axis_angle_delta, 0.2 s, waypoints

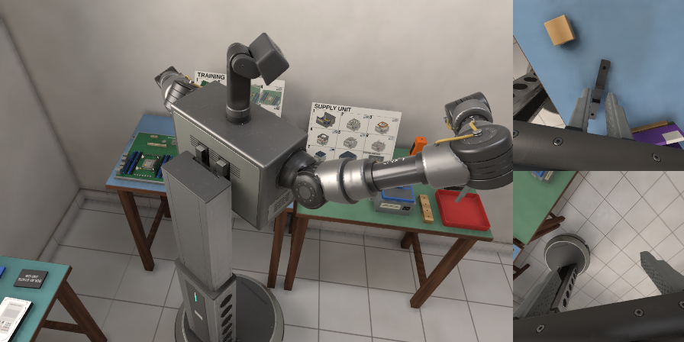R 401 -490 1321, 0 0 -100, 0 -100 0, 110. L 188 333 875, 0 0 -100, 100 5 0, 20. Base. Camera -523 -547 2129, 53 44 -73, 67 -74 4

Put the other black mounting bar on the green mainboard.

right position: 0.0 0.0 0.0
left position: 0.0 0.0 -0.8; rotation: -0.80 -0.48 0.36 0.1
base: 0.0 0.0 0.0
